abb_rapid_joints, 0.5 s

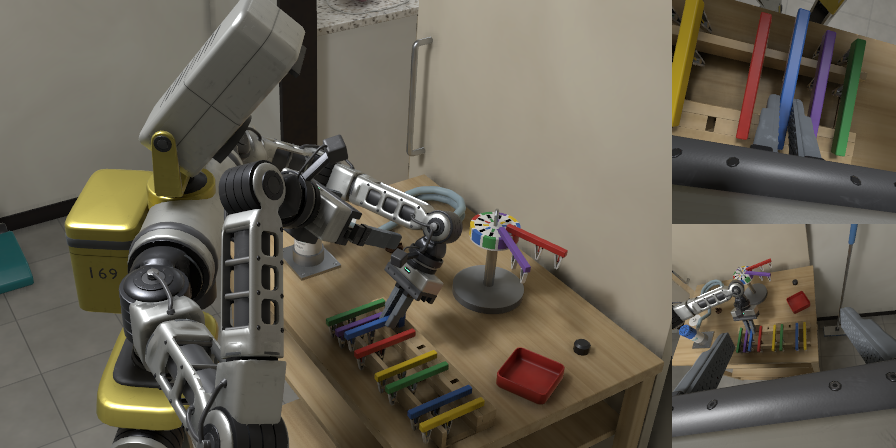R joints 89 59 -22 132 -74 90 37, 320 -152 546, 58 60 -55, 70 -72 -5, 110. L joints 41 46 -53 88 -92 99 -112, 362 225 70, -44 -30 -85, -57 82 0, 11. Torso joints 480. Base. Camera 368 -1201 1236, -6 83 -55, 100 8 1
T_ROB_R: MoveAbsJ [88.8,59.0,-22.5,131.6,-73.8,89.7,37.2], vmax, fine, tool0;
T_ROB_R: g_MoveTo 110.0;
T_ROB_L: MoveAbsJ [40.6,46.1,-53.1,88.0,-92.1,98.9,-111.8], vmax, fine, tool0;
T_ROB_L: g_MoveTo 10.7;
Set_torso [480.3];
Set_base [0.0,0.0,0.0];

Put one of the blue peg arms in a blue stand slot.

T_ROB_L: MoveAbsJ [42.3,53.3,-45.1,94.6,-83.6,97.3,-91.3], vmax, fine, tool0;
T_ROB_L: g_MoveTo 0.0;
Set_base [-0.2,-0.1,0.0];
